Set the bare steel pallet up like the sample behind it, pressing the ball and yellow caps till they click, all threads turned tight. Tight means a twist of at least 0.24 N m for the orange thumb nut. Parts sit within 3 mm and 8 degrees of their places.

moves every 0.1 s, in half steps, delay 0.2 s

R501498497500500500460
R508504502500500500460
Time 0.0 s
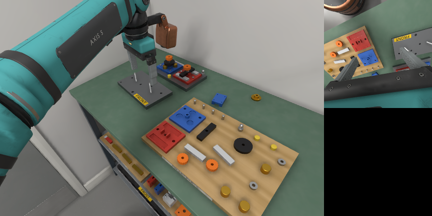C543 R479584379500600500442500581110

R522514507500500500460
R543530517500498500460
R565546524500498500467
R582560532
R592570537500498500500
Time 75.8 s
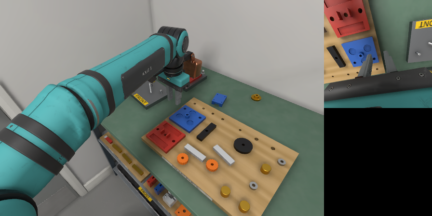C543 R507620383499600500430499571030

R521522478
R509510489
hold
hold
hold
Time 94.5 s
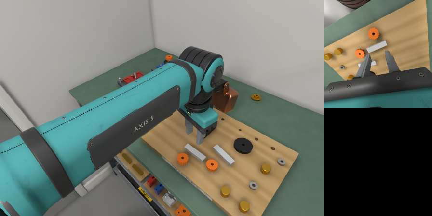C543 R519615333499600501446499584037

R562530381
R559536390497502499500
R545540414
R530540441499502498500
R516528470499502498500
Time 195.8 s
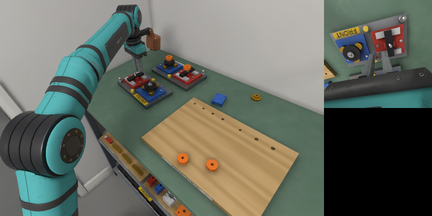C543 R461617444500600500437500578019

R490510507
hold
hold
hold
hold
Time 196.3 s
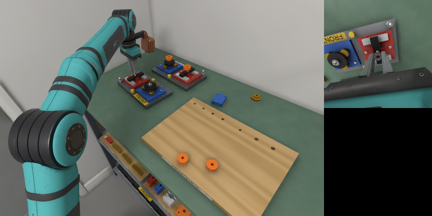C543 R457621448500600500438500578019

hold
R502496496
hold
R501496494
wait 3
R501498497
R499502498
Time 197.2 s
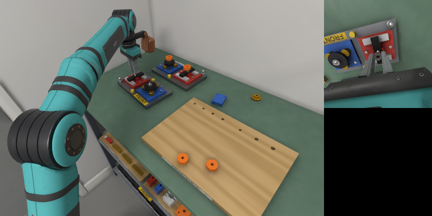C543 R457621448500600500438500578019

R499508498
R499512498
hold
hold
R499498496
hold
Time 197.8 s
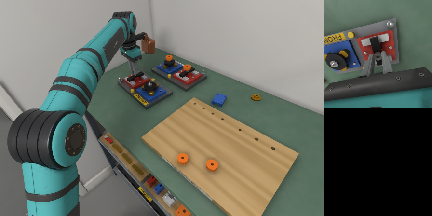C543 R457623448500600500438500578019

hold
R501508497
R501518497
R501518497
R501510497500500500510
R499500498500500500509
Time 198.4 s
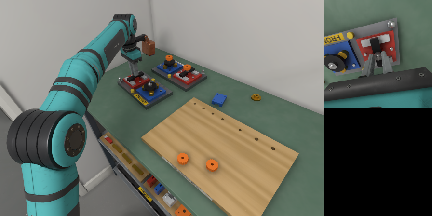C543 R457626448500600500438500578019

hold
hold
hold
hold
R501480497
R501462494
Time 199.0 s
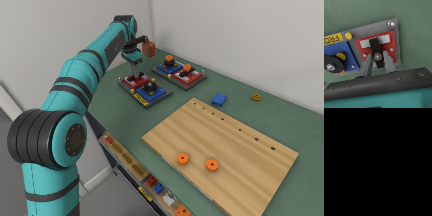C543 R457626448500600500438500578028

R505436482502492499500
R513420465500480500520
R525420437500468500500
R536432410500460500500
R544450390500456500500
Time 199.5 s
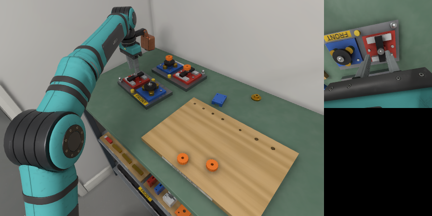C543 R458616445500600500432500574048

R547464381500454500500
R551476379500454500500
R551484379500454500500
R551490376500454500500
R550494377500454500500
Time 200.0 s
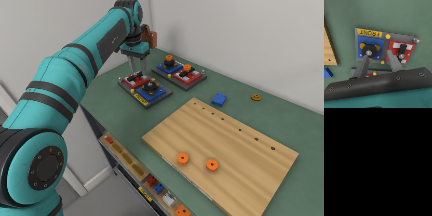C543 R469607419500600500410500544048

R550500377499454498500
R551502376499454498500
R550506377499454498500
R550506377500454500500
R550510377500454500500
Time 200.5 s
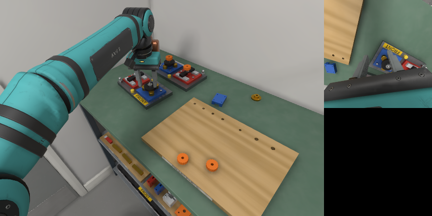C543 R481608393500600500401500511048

R550512377500454500500
R550516377500454500500
R550518377500454500500
R551522379499454498500
R549524380499454498500
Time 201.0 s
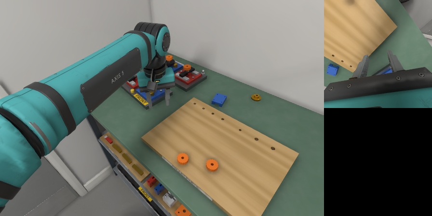C543 R490611370500600500402500480048

R549528380499454498500
R549532383500456500500
R546538389500456500500
R541542400500456500500
R531544424499460498500
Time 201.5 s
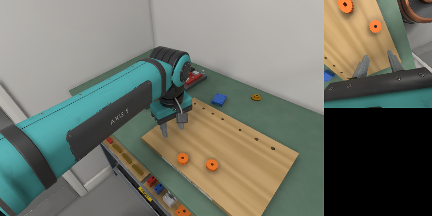C543 R502618342500600501417500445048

R520538448499468498500
R509526474499480498500
hold
hold
R499498498
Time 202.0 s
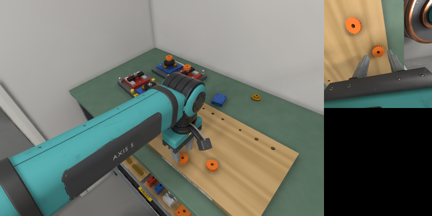C543 R507626331500600500430500428048

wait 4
R497500499
hold
hold
hold
R499512498
R501526497
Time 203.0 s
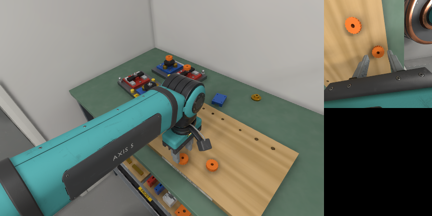C543 R507626331500600500430500428048

R501534497
R499532498
R498524497
R499518498
R499508498
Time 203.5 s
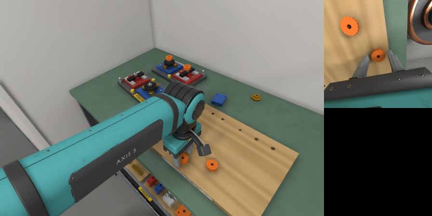C543 R507632331500600500430500428048

hold
hold
R499498498500500500460
R499498498500500500460
R499498498500500500460
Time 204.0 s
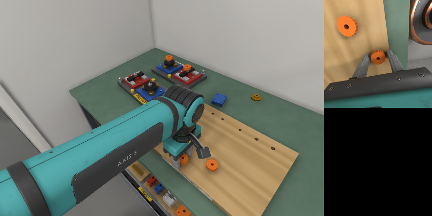C543 R507634331500600500430500428048

R499498498500500500490
R499498498500500500490
R499498498500500500490
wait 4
R499488498
R498478501500498500500
R495468513500490500500
R490462528500480500500
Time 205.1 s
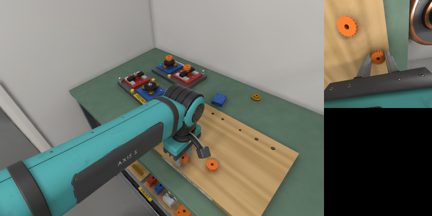C543 R507633331500600500430500428034

R484462547500468500500
R479460562500460500500
R474464573500456500500
R472466580500454500500
R471472582501454502500
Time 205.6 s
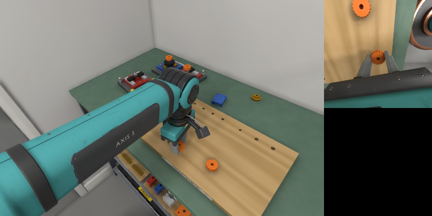C543 R504625340500600500446500416034

R471474585501454502500
R472476584501454502500
R471478585500454500500
R471480585502454499500
R471482585502454499500
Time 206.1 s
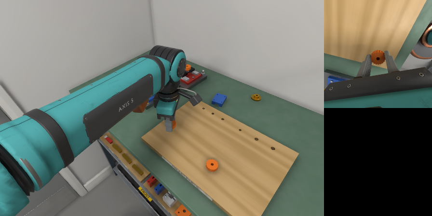C543 R498620358500600499478499403034

R470482583501454502500
R472482584501454502500
R471484585501454502500
R471486585500454500500
R471488585500454500500
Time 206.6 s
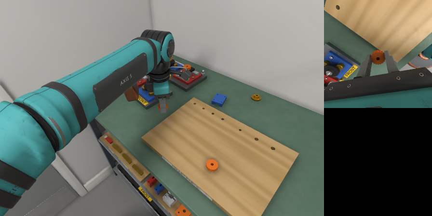C543 R492616377500600500512500401034

R471490585500454500500
R471490585503454501500
R471492585503454501500
R471494585503454501500
R471496585500454500500
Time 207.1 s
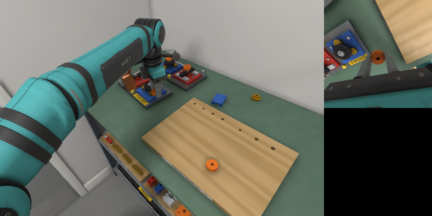C543 R485614398500600500549500413034

R472500584500454500500
R473502581500454500500
R474508573501454502500
R478514561501454502500
R486518543502460499500
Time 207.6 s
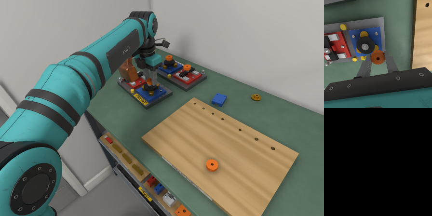C543 R479615416500600499576500435034

R491518526502466499500
R495512511
hold
hold
hold
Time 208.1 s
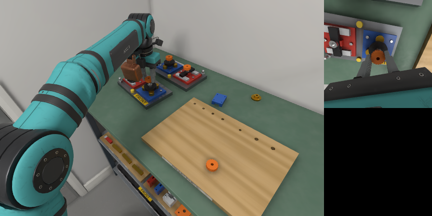C543 R477619423500600500588500452034

hold
hold
R501496497
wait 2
R501500497
R501504497
R501508497
R501512497
hold
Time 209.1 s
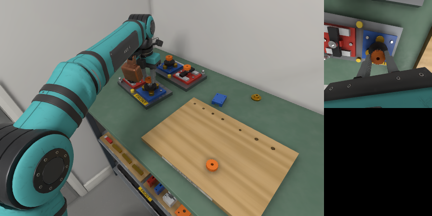C543 R477620423500600500588500453034

hold
hold
R501498497500546500500
R501498497500592500500
R501498497500626500500
